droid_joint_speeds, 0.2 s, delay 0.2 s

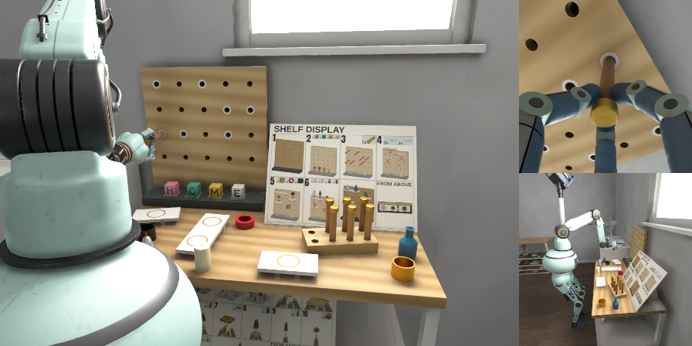R joints -27 57 109 30 -82 -31, 620 196 221, 100 -5 -4, 6 42 91, 9, tips 0 -12 145, 11 6 146, -11 6 146. Torso joints 301. Base. Camera -424 -311 502, 93 15 -33, 15 -99 -2

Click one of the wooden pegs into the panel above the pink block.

[0.03, 0.02, -0.10, -0.02, 0.07, -0.03, 0.86, 0.000, 0.000, 0.000, 0.000, 0.000, 0.000, 0.000, 0.000, 0.000, 0.000, 0.000, 0.000, 0.00]
